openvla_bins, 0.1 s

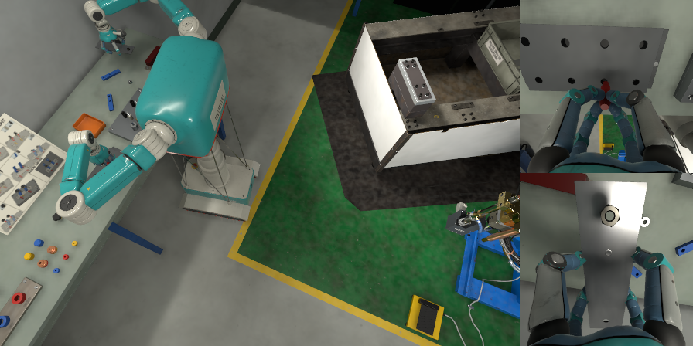R -722 -626 1542, 2 40 92, -84 51 -20, 53, tips 0 -34 122, 34 0 122, 0 32 122, -31 0 122. L -670 -44 1352, 1 39 92, -39 -85 36, 10, tips 0 9 122, 12 0 122, 0 -14 122, -12 0 122. Base. Camera 1298, -1 -40 -92

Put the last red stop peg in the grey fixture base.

128 128 128 128 128 128 77 128 128 128 128 128 128 128 128 128 128 128 128 135 112 128 128 123 115 0 128 128 128 128 128 128 128 128 128 128 128 128 128 128 128
